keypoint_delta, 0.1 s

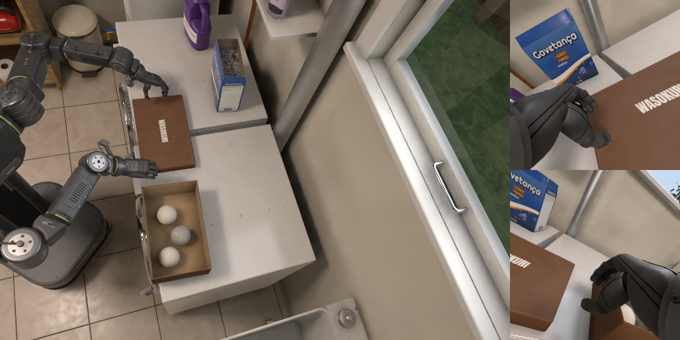R -149 1217 525, 29 93 22, 95 -30 3, 33, tips 13 16 105, 18 62 105, 3 62 106, -10 63 102, -23 65 92. L -156 1259 849, 9 96 -27, -95 0 -32, 48, tips 12 -9 105, 18 -70 105, 3 -70 106, -11 -70 102, -23 -72 92. Camera 1340, 17 90 41, 98 -19 0

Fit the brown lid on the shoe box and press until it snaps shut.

R506552509504499504510491511t500500500i500500500m500500500r500500500l500500500 L471518545498498493506498497t501501500i500500500m500500500
